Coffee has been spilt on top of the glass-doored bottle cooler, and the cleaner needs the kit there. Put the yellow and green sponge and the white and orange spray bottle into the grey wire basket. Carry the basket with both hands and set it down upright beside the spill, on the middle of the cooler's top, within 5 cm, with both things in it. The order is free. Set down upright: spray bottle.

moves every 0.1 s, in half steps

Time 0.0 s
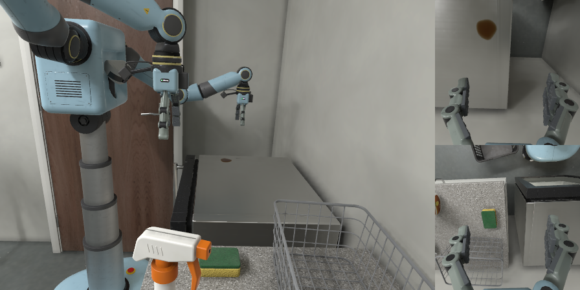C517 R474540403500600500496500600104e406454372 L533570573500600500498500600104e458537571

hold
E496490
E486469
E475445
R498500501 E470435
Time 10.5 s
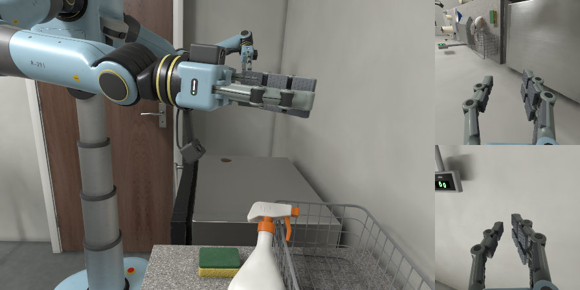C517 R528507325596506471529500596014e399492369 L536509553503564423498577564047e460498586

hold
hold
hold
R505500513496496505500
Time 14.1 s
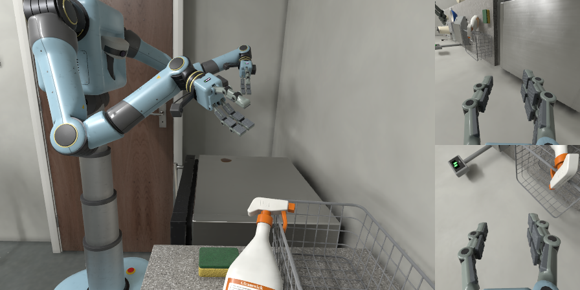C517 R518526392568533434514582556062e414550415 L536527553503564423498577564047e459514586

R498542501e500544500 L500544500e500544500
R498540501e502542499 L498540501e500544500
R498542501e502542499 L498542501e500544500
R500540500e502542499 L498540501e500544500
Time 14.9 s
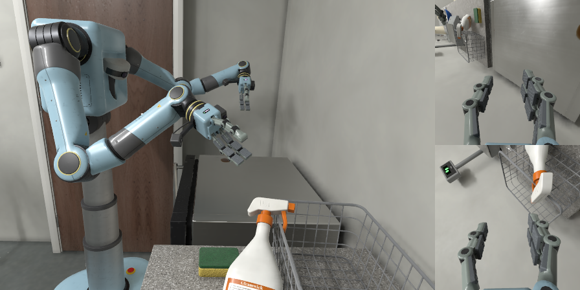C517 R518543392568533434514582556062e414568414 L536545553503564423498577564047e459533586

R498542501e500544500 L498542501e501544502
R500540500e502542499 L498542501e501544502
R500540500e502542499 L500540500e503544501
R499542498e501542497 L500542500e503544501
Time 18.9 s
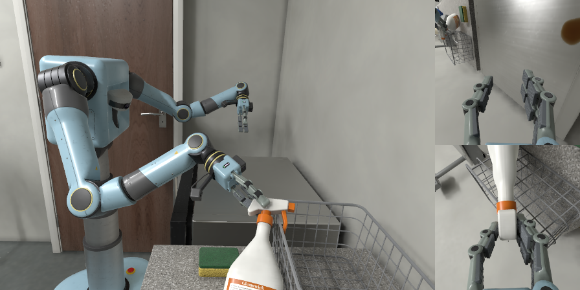C517 R531572381568535435515580558025e422588408 L536570553503564423498577564047e460561587

R496472471515502494500
R494466463519504492500
R493462456522506490500
R492460450524508490500
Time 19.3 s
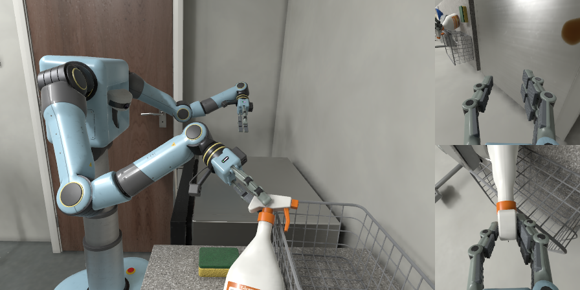C517 R530566374568541439520570569025e422580397 L536570553503563423498577563047e460560587

R490460447523510488500
R489462445523510488500
R487464441525512487500
R486466440525514487500
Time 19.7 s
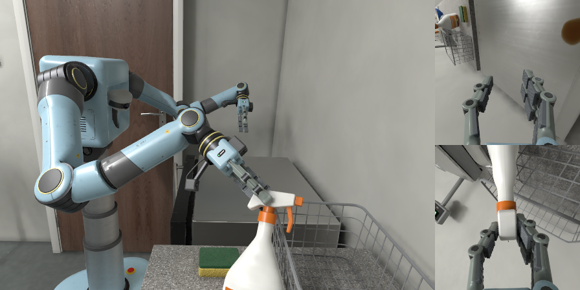C517 R528558363568547443530553579025e420567383 L536570553503563423498577563047e460560587

R484470440525516487500
R482474441522518486500
R479476443522520486500
R478480446521522484500
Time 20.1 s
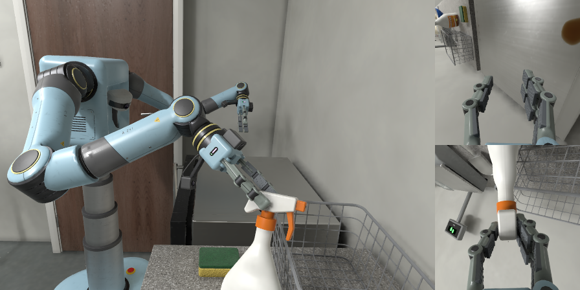C517 R525554351565551444544534583025e415555374 L536570553503564423498577563047e460560587

R480480454521522484500
R482478466518524483500
R488474482517524484500
R494472492514524484500
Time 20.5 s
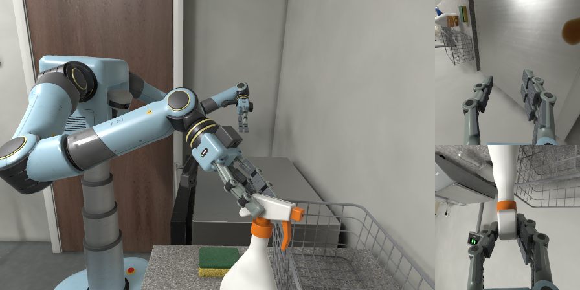C517 R522551343562554442560515578025e413549371 L536570553503564423498577564047e460561587

R496474500512522484500
R496478502510520485500
R497482504508514489500
R499486503505510493500
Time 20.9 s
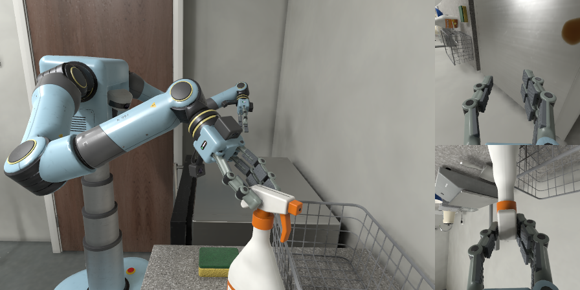C517 R522547343559554439571501570025e417551373 L536570553503564423498577564047e460560587

hold
R498492501
hold
hold
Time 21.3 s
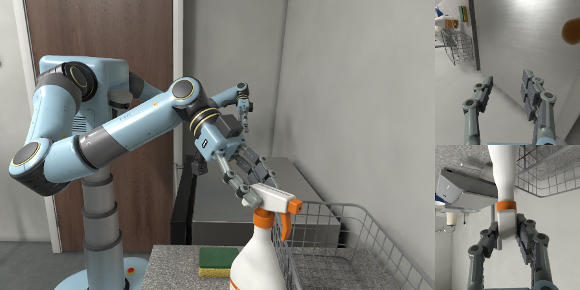C517 R522547343558554439573500568025e418552373 L536570553503564423498577564047e460560587

hold
R497494504496500497500
R495490503
R492484502499500498500
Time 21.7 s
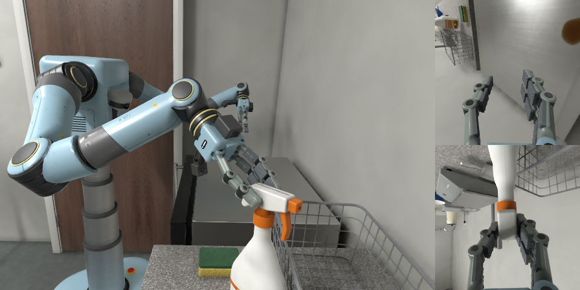C517 R522547343558553438573500568025e417552373 L536570553503564423498577564047e460560587

R488470504
R483454507
R480438506
R480424504
